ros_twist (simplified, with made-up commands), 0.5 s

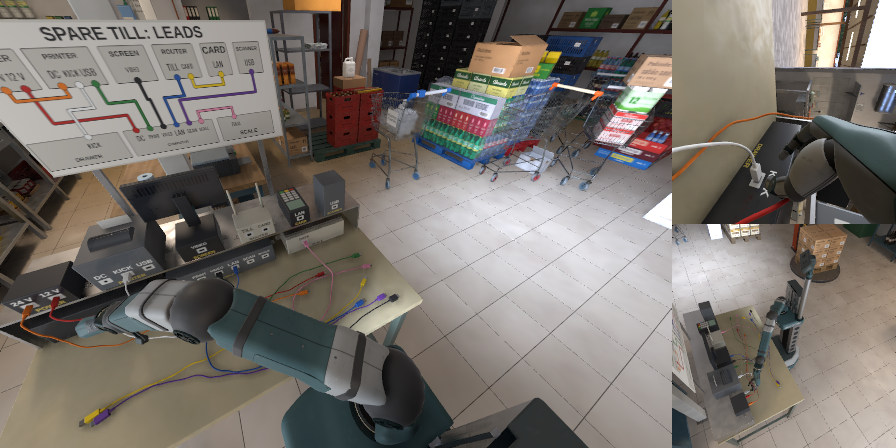R 618 590 95, 75 6 -66, -3 100 5, 17, tips 15 25 124, 15 69 126, 6 43 74. Base. Head -28 42. Camera 14 134 766, 66 -35 -67, -47 -88 0

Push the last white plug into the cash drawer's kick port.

twist: {linear: {x: 0.025, y: 0.011, z: -0.066}, angular: {x: -0.06, y: -0.04, z: 0.02}}
gripper: {position: 0.009}
thumb: {thumb_x: 0.001, thumb_y: 0.003, thumb_z: 0.000}
index: {index_x: 0.001, index_y: -0.006, index_z: 0.000}
middle: {middle_x: 0.000, middle_y: 0.000, middle_z: 0.000}
cmd_vel: {linear: {x: 0.000, y: 0.000}, angular: {z: 0.000}}
head: {pan: 0.00, tilt: 0.00}
